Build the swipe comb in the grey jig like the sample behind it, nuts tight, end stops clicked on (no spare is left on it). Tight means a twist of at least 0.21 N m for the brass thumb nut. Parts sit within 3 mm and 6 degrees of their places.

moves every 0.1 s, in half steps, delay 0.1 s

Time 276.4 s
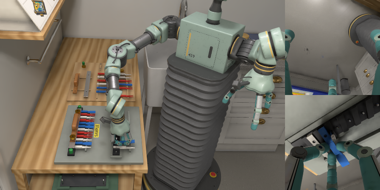C535 R495741498516598510581481555013t500486646i515508647m489505646e483659560 L599639438500600500420500560142t500582647i571459647m429459647e656599476

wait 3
R502498502
hold
hold
Rm506500497
hold
R501496504t500501500i496498499m503500499
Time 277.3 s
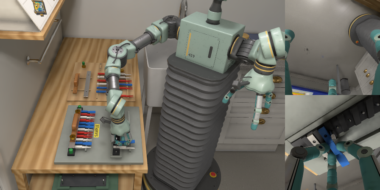C535 R495741498516598510581481555013t500486646i515508647m489505646e483659560 L598639438500600500420500560142t500582647i571459647m429459647e655599476

Rt500500501i499500500m500500501
Rt500498500i501501500m498501501
Rt500497500i502501499m497501500
Rt500495500i503502499m496502500
hold
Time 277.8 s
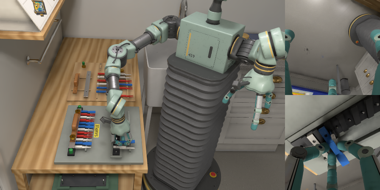C535 R496741498516598510581481555016t500485646i517509648m487506646e483659560 L599639438500600500420500560142t500582647i571459647m429459647e655599476

Ri501501500
Rt500496501
R499490504t500496501
R497470509t500495501
R494454525500496500500
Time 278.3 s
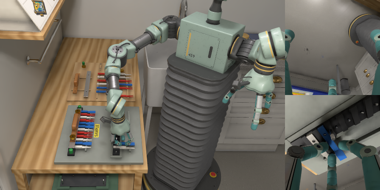C535 R495740499516598510581481555022t500482645i519511647m484508647e483659560 L599639438500600500420500560142t500582647i571459647m429459647e655599476

R488448553498490500500t500499501m498501500
R480458586498484502500i499500500m498502500
R471474618496476503500
R466486639496470503500
R462494650494468501500m500501500
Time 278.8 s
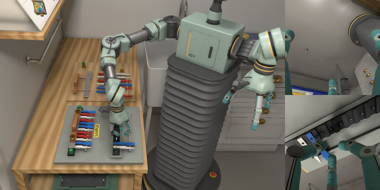C535 R492733511514599510576483562025t500479647i518511647m482509647e475653569 L599639438500600500420500560142t500582647i571459647m429459647e656599476

R462496652494466501500
R462498652494466503500
R464498654496466503500
R462498654496466503500
R462498654496466503500
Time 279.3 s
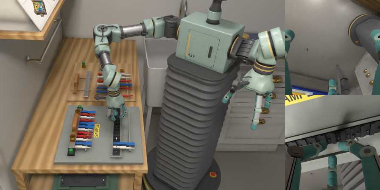C535 R485733539510599509561487578025t500480647i518511647m483510647e463649595 L598639438500600500420500560142t500582647i571459647m429459647e655599476

R462498654494466503500
R462500652494466503500
R462502652494466503500e502484650
R464504652496466503500e512484646
R464508652496466503500
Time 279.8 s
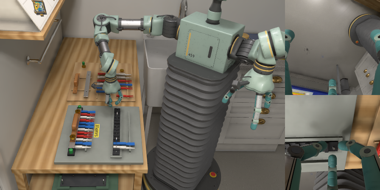C535 R477733568506600507542491590025t500480647i518511647m483510647e459646624 L598638438500600500420500560142t500582647i571459647m429459647e655599476

R464508652496466503500
R464510652494466503500
R464508652494466503500
R464508652494466503500
R462508652494466503500
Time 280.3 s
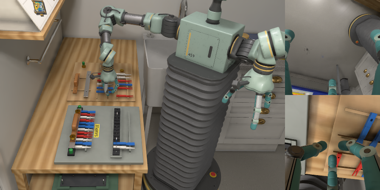C535 R470735596503600504521495598025t500480647i518511647m483510647e466645654 L598639438500600500420500560142t500582647i571459647m429459647e655599476

R464508652494466503500
R464508650494466503500e591506621
R466510641496468503500e588504607
R472514624496472503500
R479520593498480502500
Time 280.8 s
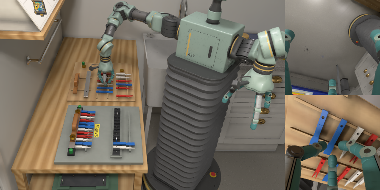C535 R462737624501600501500499600025t500480647i518511647m483510647e483645680 L598639438500600500420500560142t500582647i571459647m429459647e655599476

R485522559498488502500
R493516532
hold
hold
hold
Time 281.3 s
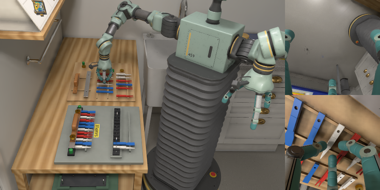C535 R460741634500600500493500600025t500480647i518511647m483510647e489646687 L598639438500600500420500560142t500582647i571459647m429459647e655599476

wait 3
R502498500
R504498497
hold
R504496497
hold
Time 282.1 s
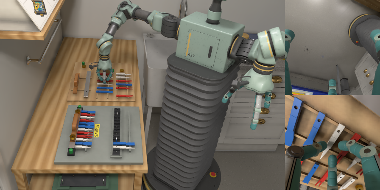C535 R460741634500600500493500600025t500480647i518511647m483510647e489646687 L598638438500600500420500560142t500582647i571459647m429459647e655599476

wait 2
R500508500
R498518500
R498524500500498500500
R498524500
R500518502
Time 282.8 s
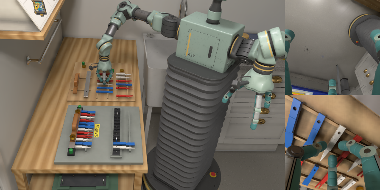C535 R460743634500600500493500600025t500480647i518511647m483510647e488646686 L598638438500600500420500560142t500582647i571459647m429459647e655599476

R500512502e486496486
Re488494488
hold
hold
hold
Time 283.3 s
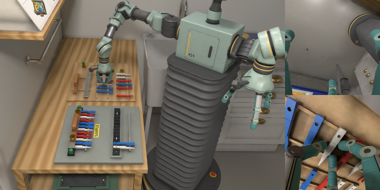C535 R459746634500600500492500600025t500480647i518511647m483510647e486645684 L598638438500600500420500560142t500582647i571459647m429459647e655599476

hold
Rt500504500i496497500m504498500
Rt500505500i495497500
Rt500505500i495497500m504497500
Rt500501500i494497500m502499500
Rt500502499i497498498m503498499
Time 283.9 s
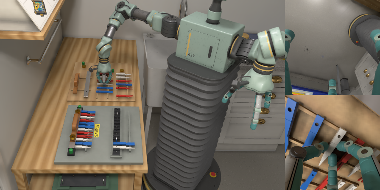C535 R459746634500600500492500600018t500483647i515509647m485509647e486645684 L598638438500600500420500560142t500582647i571459647m429459647e655599476

Rt500506497i494496496m506496496
Ri496496497
Rt500507497
Rt500506498m502496499
hold
